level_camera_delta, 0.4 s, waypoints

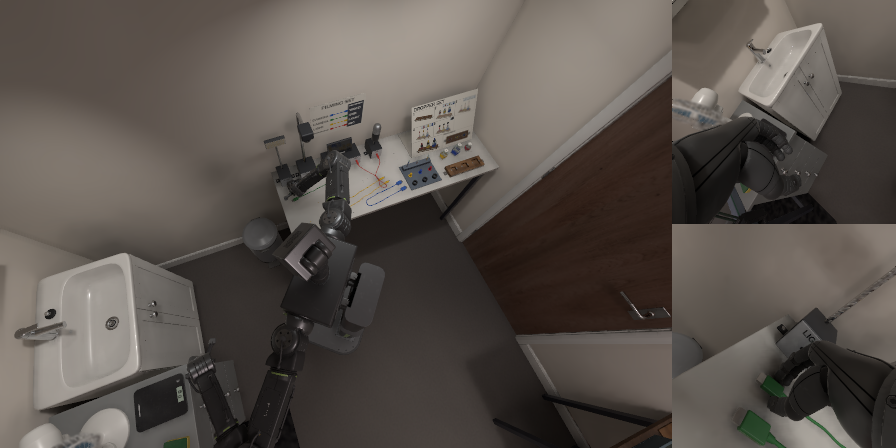R -237 1405 797, 0 100 0, -50 0 87, 22, tips 13 23 105, 20 57 106, 5 57 105, -8 34 55, -18 33 50. L -469 1166 -57, 19 98 0, 98 -19 0, 26, tips 13 -20 104, 20 -59 105, 5 -59 105, -9 -34 56, -18 -33 50. Base. Camera 2239, 1 92 39, 100 -1 0

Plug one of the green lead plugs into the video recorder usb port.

R500503500500500500495t500504500i500495500m500496501r500500500l500501500 L500500500500500500501t500501500i500500500m500500500l500500500 B500500500
